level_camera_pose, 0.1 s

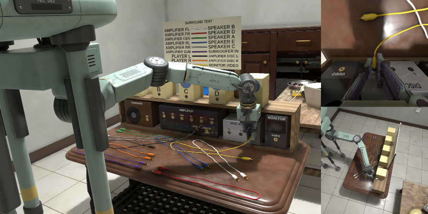R 350 494 1159, 13 97 20, -83 0 55, 10. Base. Camera 562, -2 28 96, 100 8 0
R588624540513597520417500555010 B500500500

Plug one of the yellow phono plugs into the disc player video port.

R589623541514597520417500555000
